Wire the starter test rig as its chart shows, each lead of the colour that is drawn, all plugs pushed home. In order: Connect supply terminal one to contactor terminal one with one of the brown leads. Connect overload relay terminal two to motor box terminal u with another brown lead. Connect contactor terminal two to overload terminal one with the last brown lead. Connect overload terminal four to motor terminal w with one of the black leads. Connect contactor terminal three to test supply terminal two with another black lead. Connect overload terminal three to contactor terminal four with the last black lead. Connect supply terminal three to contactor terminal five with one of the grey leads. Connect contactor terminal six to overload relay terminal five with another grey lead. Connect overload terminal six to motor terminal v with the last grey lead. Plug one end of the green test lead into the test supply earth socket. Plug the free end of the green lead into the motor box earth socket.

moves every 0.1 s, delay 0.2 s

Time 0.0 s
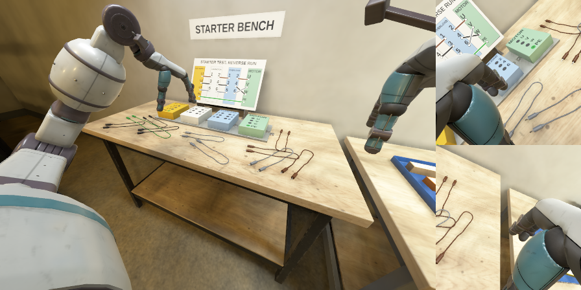C533 R582534316500600500571500570119t521486652i530630654m506630655e631504208 L461540388500600500428500430119t521514652i530370654m506370654e369566339 E545533

hold
Lm500502500
Li497500500m500524498
Li494500500m500554482
Li493500499m502565454
Lm503545450
Lm502518466
Li499500500
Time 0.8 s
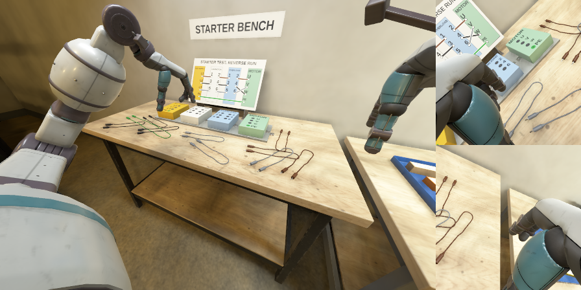C533 R582534316500600500571500570119t521486652i530630654m506630655e631504208 L461540388500600500428500430094t521514652i524371653m506427632e369566339 E545533

Lm500502492
Lm500501494
Lm500500496
Ri499500500m500495500
Ri496500500m500471496
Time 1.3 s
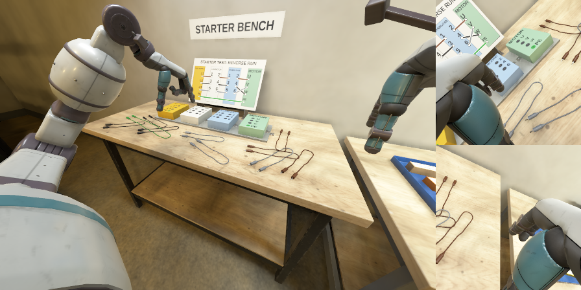C533 R582534316500600500571500570119t521486652i530630654m506630655e631504208 L461540388500600500428500430085t521514652i522370653m508446596e369566339 E545533

Ri494500499m501438475
Ri493500499m502439452
Rm502463450
Rm502486471
Rm501496490
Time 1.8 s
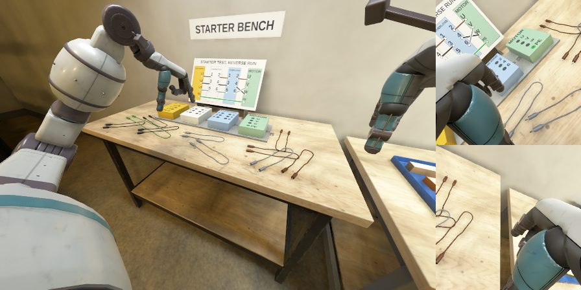C533 R582534316500600500571500570097t521486652i525629653m506579638e631504208 L461540388500600500428500430085t521514652i522371653m508446593e369566339 E545533

Rm500498493
hold
hold
R500496500e501506504 L500497500
R500491500e501508507 L500491500e500493500
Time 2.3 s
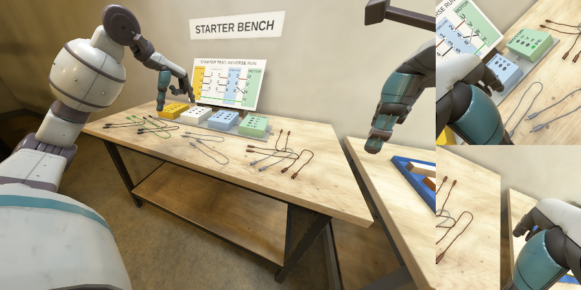C533 R582534316500600500571500570085t521486652i521629653m508555595e631504208 L461540388500600500428500430085t521514652i522371653m508446593e369566339 E545533

R500486499e501506508 L500485499e500487500
R499481499e500501507 L500481499e500482499
R499477499e498496507 L499477499e499477499
R499472500e497492507 L499472500e498473500
R500472501500500499500e497491507 L500472500e498472500
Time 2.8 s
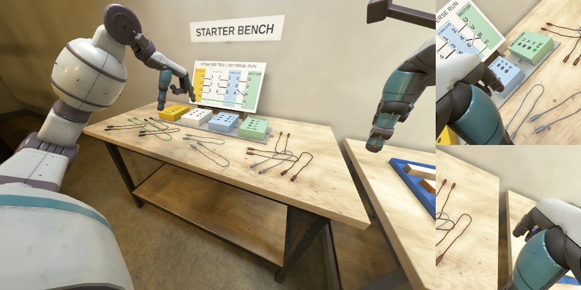C533 R583533317500600500571500570085t521486652i521629653m508554593e633511211 L462539389500600500428500430085t521514652i522371653m508446593e370566340 E545533

R500473501e497490506 L501474500e498473500
R500476500e497488503 L500476500501500499500e499476499
R500479499500500500500e498488502 L500479500e499480499
R500480500e498489502 L500480500e499480499
R500478501e497487503 L500478500500500500500e499477500
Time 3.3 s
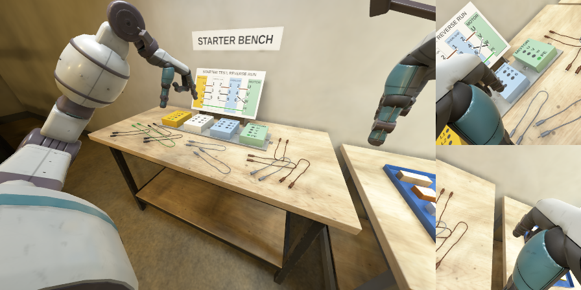C533 R585531319501600500571499570085t521486652i521629653m508554593e633517216 L464537391500600500428500430085t521514652i522371653m508446593e371563341 E545533

R500481500e497487502 L500480500e500478500
R500481500e498487501 L500481500e500480499
R500478500e497485501 L500479500e499478499
R500478500e497485502 L500478500e499477499
R499478499e497485501 L500477500e499477499
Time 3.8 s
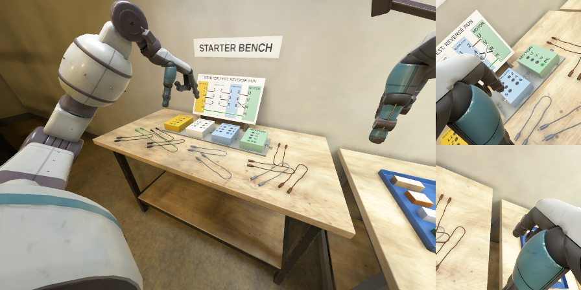C533 R587531320501600500571499570085t521486652i521629653m508554593e634522219 L466537392501600501428501430085t521514652i522371653m508446593e372563343 E545533

R499477500e497483501 L500476500e499476499
R500476500e496483501 L500477500e499476499
R500478500e496484501 L500478500e498477498
R500477500e496484500 L500477500e498476498
R500477500e495484500 L500477500e498475498
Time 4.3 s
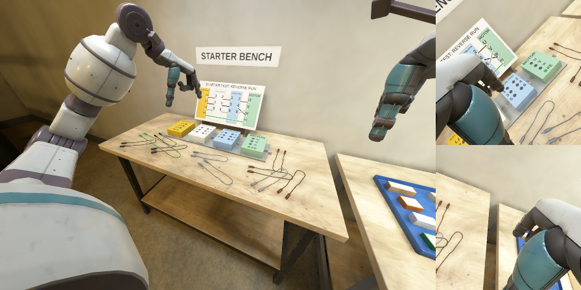C533 R589531322501600500571499570085t521486652i521629653m508554593e634524222 L468537395501600501428501430085t521514652i522371653m508446593e374562345 E545533

R500477500e495484500 L500477500e498475497
R500477500e494484499 L500477500e497474497
R500480500e493487499 L500479500e497475496
R500485500e493490498 L500484500e497479495
R501491501e493495498 L501490501e498484496
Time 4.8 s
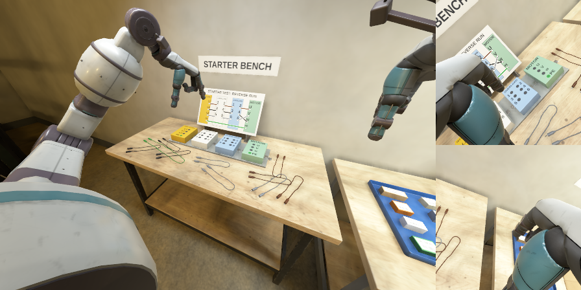C533 R593533326501600500571499570085t521486652i521629653m508554593e635531226 L472540399501600501428501430085t521514652i522371653m508446593e377564347 E545533

R501498502e495504501 Le499492498
R501504502e497510505 L501502501499500501500
L501502501
R501497500500500500500
R500496499
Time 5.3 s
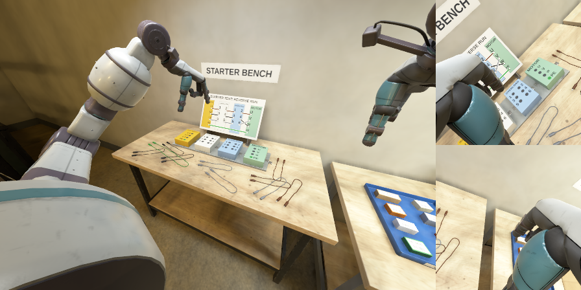C533 R597540331501600500571500570085t521486652i521629653m508554593e636540230 L476546403500600500428500430085t521514652i522371653m508446593e379567350 E545533

hold
hold
hold
hold
hold
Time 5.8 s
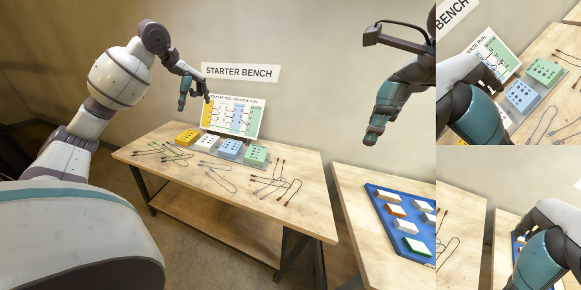C533 R597539330501600500571500570085t521486652i521629653m508554593e636540230 L476545403500600500428500430085t521514652i522371653m508446593e379566350 E545533

hold
hold
hold
hold
hold
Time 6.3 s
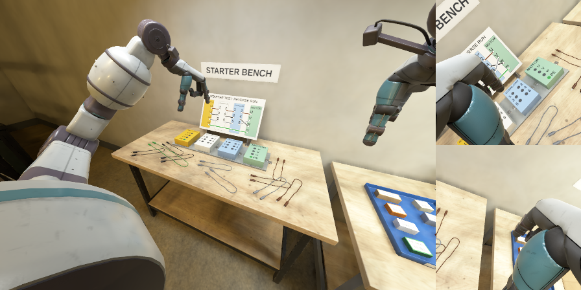C533 R597539330501600500571500570085t521486652i521629653m508554593e636540230 L476545402500600500428500430085t521514652i522371653m508446593e379566349 E545533

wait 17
B500502501
B500505502
B500508504
B501511505
B501514506
B501517507
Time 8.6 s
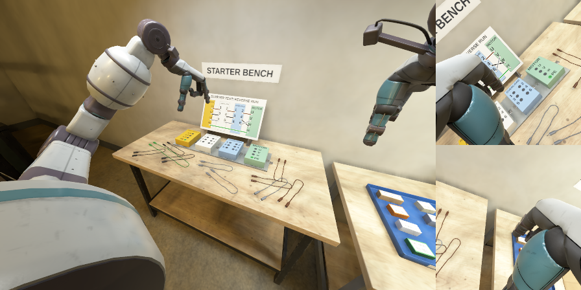C533 R597539330500600500571500570085t521486652i521629653m508554593e636540230 L476545402500600500428500430085t521514652i522371653m508446593e379566350 E545533

B501520509
B501523510
B501526511
B501528512
B501530514
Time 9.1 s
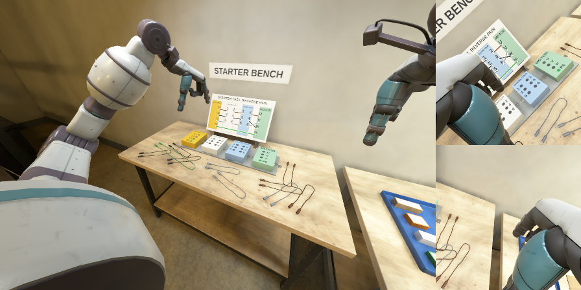C533 R597539330500600500571500570085t521486652i521629653m508554593e636540230 L476545402500600500428500430085t521514652i522371653m508446593e379566350 E545533

B501532515
B501534515
B501536516
B501538517
B502539518
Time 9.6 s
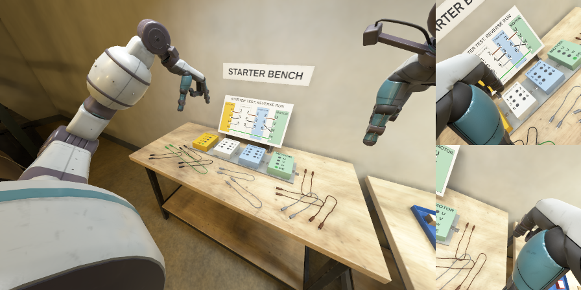C533 R597539330501600500571500570085t521486652i521629653m508554593e636540230 L476545402500600500428500430085t521514652i522371653m508446593e379566350 E545533

B502540518
B502541518
B501542518
B501543519
B501543519
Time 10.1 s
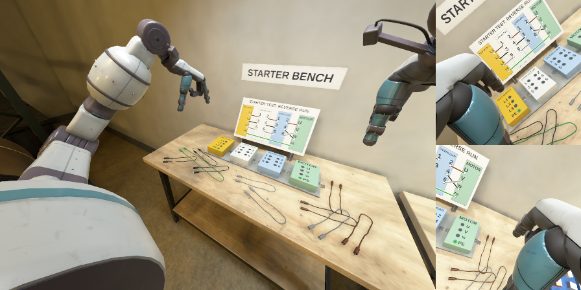C533 R597539330501600500571500570085t521486652i521629653m508554593e636540230 L476545402500600500428500430085t521514652i522371653m508446593e379566349 E545533

B502543519
B502543519
B501542519
B501541518
B501540518
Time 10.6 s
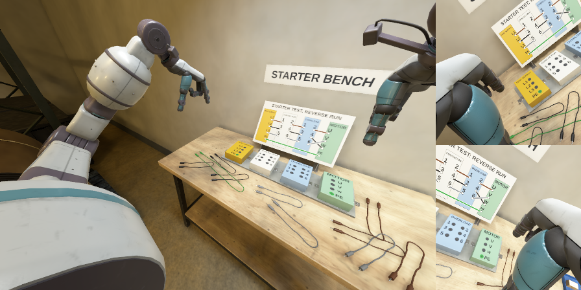C533 R597539330501600500571500570085t521486652i521629653m508554593e636540230 L476545402500600500428500430085t521514652i522371653m508446593e379566349 E545533

B502540518
B502538517
B501537516
B501535515
B501533515
